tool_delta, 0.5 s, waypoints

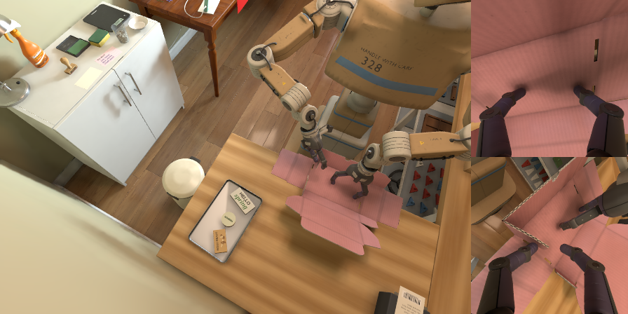R 325 892 400, 40 81 -43, 24 -54 -80, 36, tips 0 -27 146, 0 25 147. L 428 945 308, -14 97 -18, 78 0 -62, 79, tips 0 48 146, 0 -47 145. Base. Camera 1723, -1 90 43, 100 1 0

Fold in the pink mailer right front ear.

R554498535515506474499t500501500i500500500 L504501507499500501498t500499500i500502501 B500500500
